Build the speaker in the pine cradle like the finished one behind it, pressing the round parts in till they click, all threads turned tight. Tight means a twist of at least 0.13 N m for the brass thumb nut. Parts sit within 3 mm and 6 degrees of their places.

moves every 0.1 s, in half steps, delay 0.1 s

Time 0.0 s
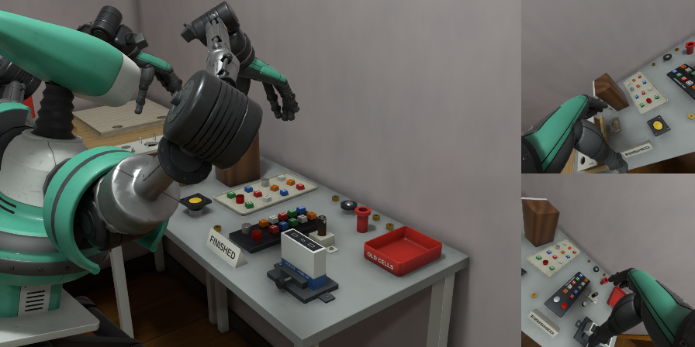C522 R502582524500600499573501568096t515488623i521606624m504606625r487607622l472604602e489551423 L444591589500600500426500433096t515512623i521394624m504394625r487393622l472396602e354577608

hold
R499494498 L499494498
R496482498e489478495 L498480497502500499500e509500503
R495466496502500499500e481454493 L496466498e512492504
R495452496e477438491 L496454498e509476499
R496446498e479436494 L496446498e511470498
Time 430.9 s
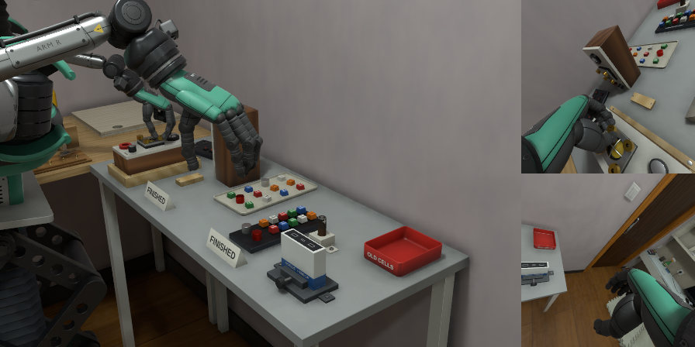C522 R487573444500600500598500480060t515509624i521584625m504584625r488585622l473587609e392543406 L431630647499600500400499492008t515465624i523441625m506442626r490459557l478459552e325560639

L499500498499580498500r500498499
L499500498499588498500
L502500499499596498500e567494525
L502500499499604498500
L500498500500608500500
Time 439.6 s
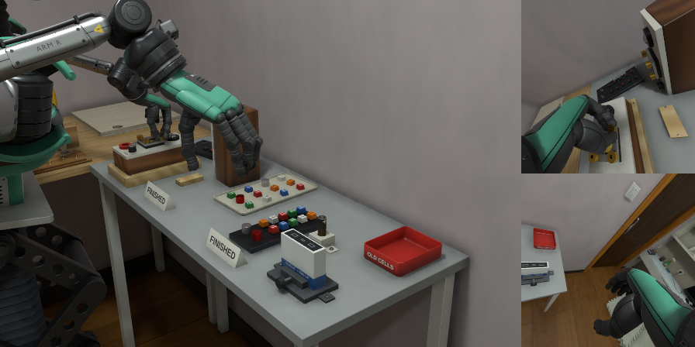C522 R487573444500600500598500480060t515509624i521584625m504584625r488585622l473587609e392543406 L431631647499600499435499424007t516465624i525444626m506443625r490457556l478458551e335560643

L497500499499590498500
L497500499499582498500
L497500499499578498500
L497500499497576499500
L497500499497574499500
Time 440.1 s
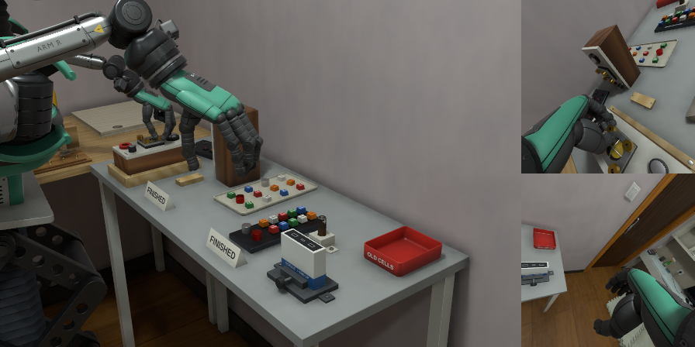C522 R488573443500600500598500480060t515509624i521584625m504584625r488585622l473587609e392543406 L431631647499600501400499493007t516465624i524443626m506442625r490457556l478458551e325560639

L497500499497576499500
L500498500497584499500t501481493i497514494
L500498500497594499500e567494525
L500498500497586499500
L500498500498568501500
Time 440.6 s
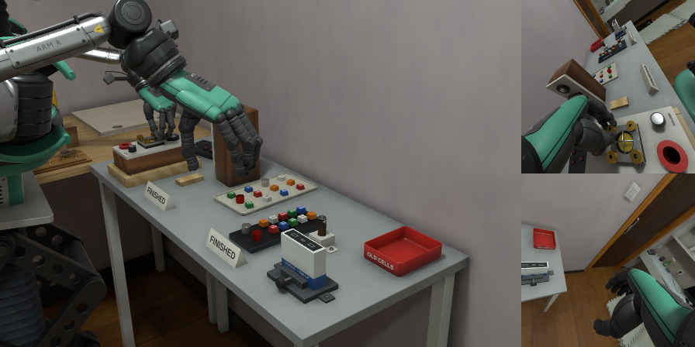C522 R487573443500600500598500480060t515509624i521584625m504584625r488585622l473587609e392543406 L431631648500600500423500564007t515465624i525445626m506442625r490457556l478458551e335560643

L499498498500556500500t502484494i496511496m500507496
L499498498500554500500t501486496i497509497m500506497e552494509
L500498500500554500500
L500498500500554500500t501484495i497511496m500507497
L500498500500552500500t501485495i497510496m500506497
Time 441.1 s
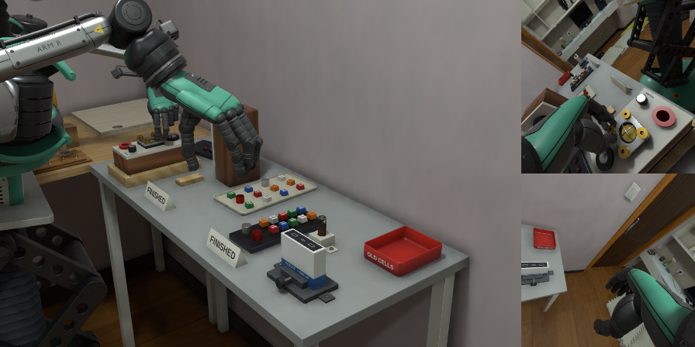C522 R488573444500600500598500480060t515509624i521584625m504584625r488585622l473587609e392543406 L431631648500600500466500594007t516466624i525444626m506443625r490457556l478458551e349559646

L498498501500552500500t501484494i497511496
L498498501500552500500t500482493i497513495m500507496
L499498498500552500500t499480492i497515494m500508496e547496498
L499498498501554502500
L497498499503554501500t496480492i496515494
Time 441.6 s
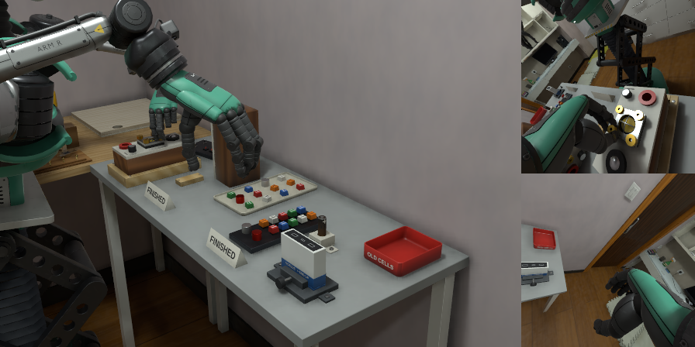C522 R488573443500600500598500480060t515509624i521584625m504584625r488585622l473587609e392543406 L432631647500600500514500599007t520466624i525443626m505444624r490457556l478458551e362559646

L497500499500554500500t497480492i496513495m501507496
L497500499500554500500e536494493
L497500499500554500500
L498500501502552499500
L498498501503538501500t490481493m500505497
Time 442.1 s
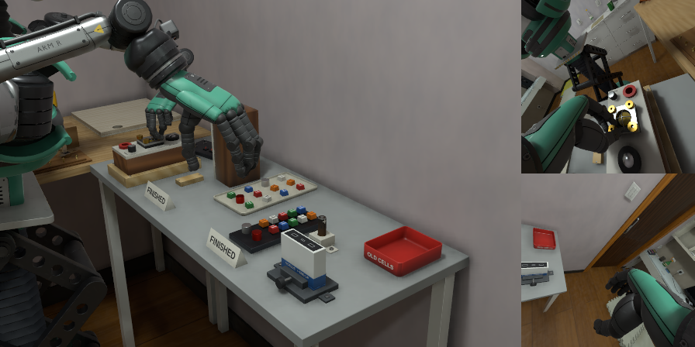C522 R488573443500600500598500480060t515509624i521584625m504584625r488585622l473587609e392543406 L432631647500600499559500581004t526464623i525444626m506446624r490457556l478458551e372558645

hold
hold
L498500501500500500500t488481493m500504498
hold
Lt494483494i496511496m500503498
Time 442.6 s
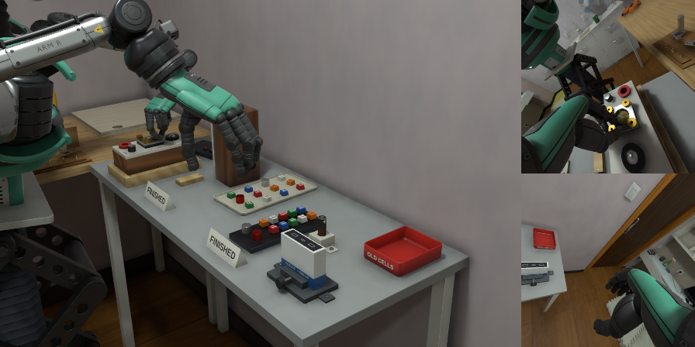C522 R487573443500600500598500480060t515509624i521584625m504584625r488585622l473587609e392543406 L431631647500600500568500573004t526465624i525444626m506447623r490457556l478458551e375558644

L500494500t495492497i498505498m500501499
L500488500t501500500i501500500m500499500
L499480498t500501500i501499500
L499476498i500501500
L499484498t499502500i499498500m500498500r500500501l500500501
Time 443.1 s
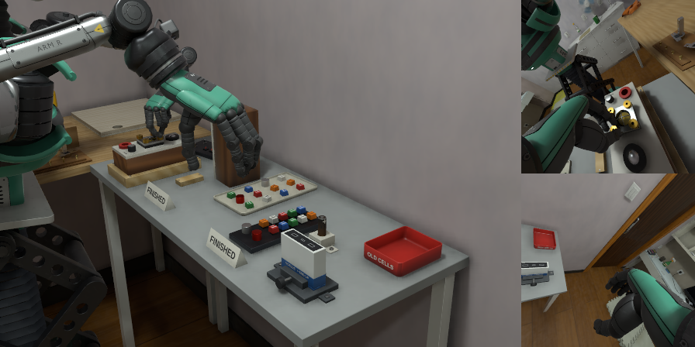C522 R488573444500600500598500480060t515509624i521584625m504584625r488585622l473587609e392543406 L431628647500600500568500573006t526465624i526442626m506446624r490457556l478458551e374557644

L500494500500502500500t494508500i499491499m500491501r500500503l501502503
Lt492508501m500489502r500501504l500501503
L501500502500498500500t492505500i499493499r500502507l501502505
L500500500500466500500r500501504e485496503
L499500498500426500500t497500500r500499503l500500503
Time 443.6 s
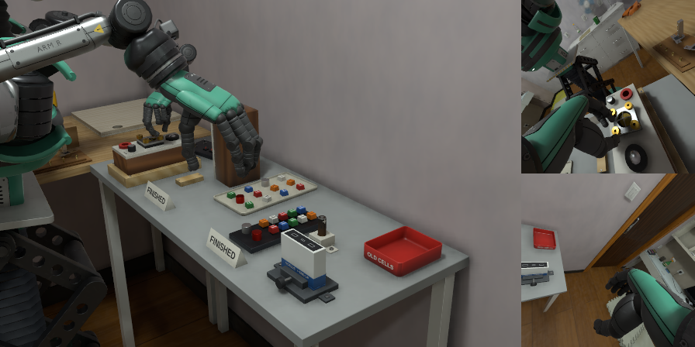C522 R488573443500600500598500480060t515509624i521584625m504584625r488585622l473587609e392543406 L431627647500600500567500575023t518472624i524434625m506435625r490459562l478460556e374557644

L498500501500400500500m501499500r500500502l500500502
L496500501500392500500r500500502
L497498499500392500500t499500500e405500506
L497498499500392500500r500501501l501500501
L499498498499390498500r500501501
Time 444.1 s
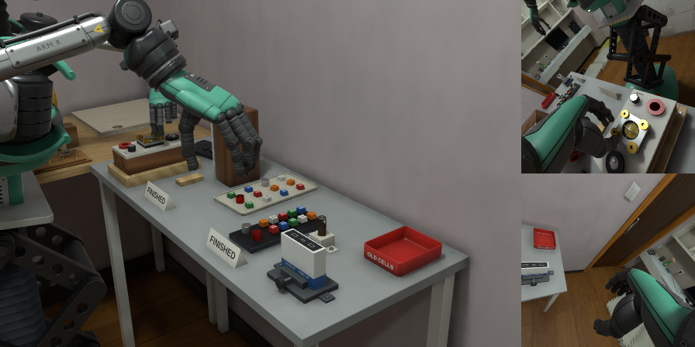C522 R487573444500600500598500480060t515509624i521584625m504584625r488585622l473587609e392543406 L431627648499600501481499598024t515472624i524433625m507434625r490459565l478461558e357558646

L499498498499390498500
L498500497499392498500r500500501
L499500498500396500500
L499498498500402500500
L501498497502412499500
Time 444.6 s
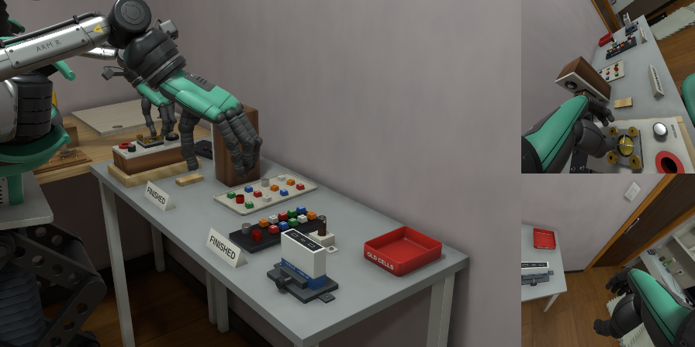C522 R487573443500600500598500480060t515509624i521584625m504584625r488585622l473587609e392543406 L430627648499600500408499539024t515472624i524433625m507434625r490460566l479461559e332559642

L501500497502418499500
L501500497500418500500
L502498499500418500500
L502498499500418500500
L502500499500410500500
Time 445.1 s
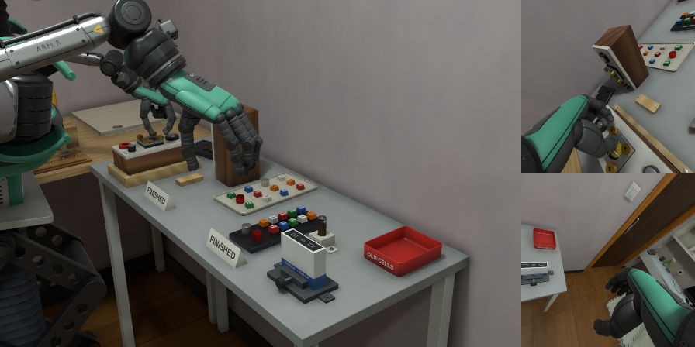C522 R487573443500600500598500480060t515509624i521584625m504584625r488585622l473587609e392543406 L430627647499600499406499465024t515472624i524433625m507434625r490460566l479461559e324560639

L501500502500402500500
L502498503503396501500e576490531
L503500501501394502500
L502498503502392503500
L500502500501390504500e618488518
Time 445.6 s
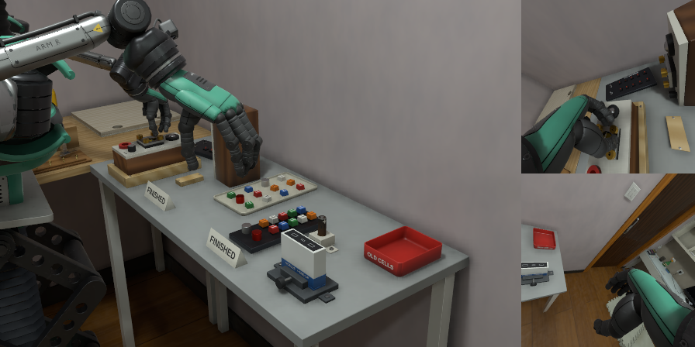C522 R487573443500600500598500480060t515509624i521584625m504584625r488585622l473587609e392543406 L431627647501600499470499405024t515472624i524433625m507434625r490460566l479461559e338559644

L501500502501390504500
L501498502501390504500
L502500499499392503500e588502494
L502498499499398503500
L500498500499436503500
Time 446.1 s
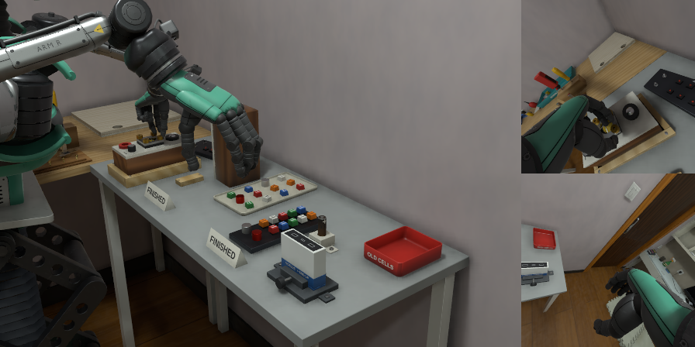C522 R488573443500600500598500480060t515509624i521584625m504584625r488585622l473587609e392543406 L432627647502600500564499423024t515472624i524433625m507434625r490460566l479461559e365558646

L500500500499476503500
hold
hold
L499506503
L499512506
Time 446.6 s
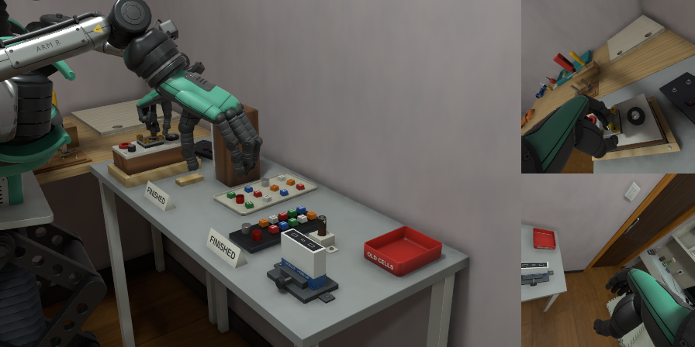C522 R487573443500600500598500480060t515509624i521584625m504584625r488585622l473587609e392543406 L432627647500600500577500437024t515472624i524433625m507434625r490460566l479461559e370559645

L499516506
L499516503t500498500i500502500m500503500
L500510500t500496500i500504500m500505500
L498504501i500504500m500505500
Lt500496500i500504500m500505500
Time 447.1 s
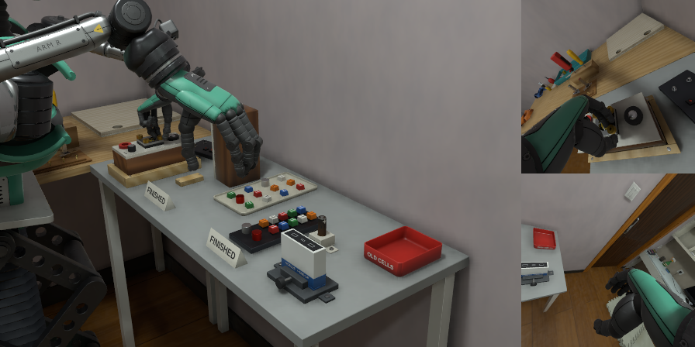C522 R487573443500600500598500480060t515509624i521584625m504584625r488585622l473587609e392543406 L431631648500600500577500437018t515470624i524436625m507437625r490460566l479461559e371560645

Lt500497500i500505500m500505500
Lt500496500m500506500
Lt500501500i500505500m499500499
Li500505500
Li500505500
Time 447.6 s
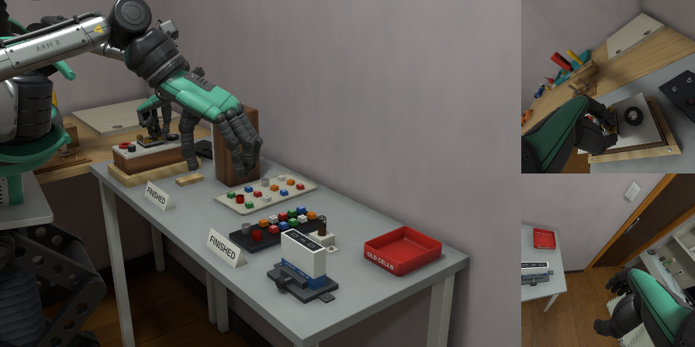C522 R487573443500600500598500480060t515509624i521584625m504584625r488585622l473587609e392543406 L431631648500600500577500437013t515469625i524442626m506440626r490460566l479461559e370560645

Lt500493499i499502499m500505499
L501500497500502500500t501485496i498505497m500509497r500500497l500500498
L501500497500520500500t501487497m500508498
L500500500500538500500t501486496i498507497m500508497r500500497l501500497
L498498501500546500500t500485495i498509497m500509496r500500497
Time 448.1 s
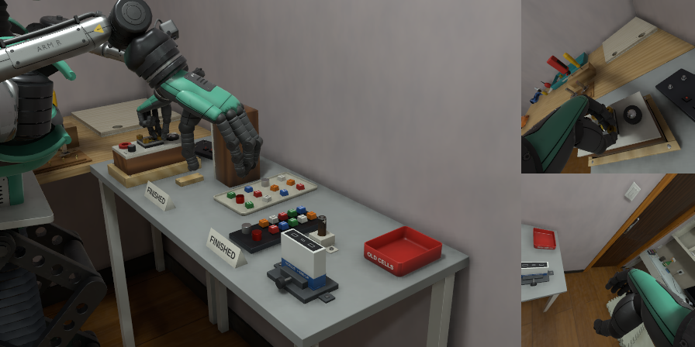C522 R488573443500600500598500480060t515509624i521584625m504584625r488585622l473587609e392543406 L431631648500600500571500429009t516466624i524442625m506442625r490460564l479460557e370560645

L499498498500546500500t499483494r500500497l501500498e472488504
L499500498500546500500r500500497l500500498
L499500498499546498500t497483494r500500497l500500498
L499498498499548498500t496481493i498511496m499509496l500500498
L500498500500548500500t496479492i498513495m499510496r500499497l500499498
